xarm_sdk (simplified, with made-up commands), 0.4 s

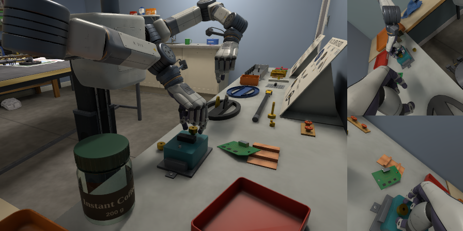R 470 -158 82, 0 1 -100, 100 -10 0, 20, tips 15 22 124, 15 72 126, 6 43 74, -10 41 66, -21 39 60. L 463 125 180, 0 0 -100, 0 100 0, 20, tips 15 -22 124, 15 -71 126, 6 -44 74, -10 -40 66, -22 -39 60. Camera 708 -724 354, -44 82 -35, 88 47 -1
right.set_servo_cartesian([469.6, -158.2, 81.7, -179.8, -0.4, 84.5])
right.set_gripper_position(179)
right.move_thumb(15.1, 22.3, 124.3)
right.move_index(15.3, 71.6, 125.7)
right.move_middle(6.3, 43.5, 74.2)
right.move_ring(-10.0, 40.5, 65.8)
right.move_little(-21.4, 38.7, 59.8)
left.set_servo_cartesian([462.7, 124.6, 179.8, 179.8, 0.0, -180.0])
left.set_gripper_position(181)
left.move_thumb(15.1, -22.2, 124.5)
left.move_index(15.1, -71.4, 125.5)
left.move_middle(6.2, -43.8, 74.4)
left.move_ring(-10.3, -40.3, 66.4)
left.move_little(-21.8, -38.8, 60.1)

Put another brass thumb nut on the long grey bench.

right.set_servo_cartesian([469.8, -157.3, 80.5, -179.6, 0.1, 31.1])
right.set_gripper_position(183)
right.move_thumb(15.2, 21.7, 124.4)
right.move_index(15.3, 71.3, 125.7)
right.move_middle(6.2, 43.7, 74.0)
right.move_ring(-9.9, 40.5, 65.2)
right.move_little(-21.2, 38.7, 59.8)
left.set_servo_cartesian([463.1, 125.0, 179.5, 179.9, 0.0, -180.0])
left.set_gripper_position(176)
left.move_thumb(15.2, -22.3, 124.5)
left.move_index(14.6, -71.7, 125.6)
left.move_middle(6.2, -44.0, 74.5)
left.move_ring(-10.3, -40.4, 66.5)
left.move_little(-20.7, -38.8, 59.7)
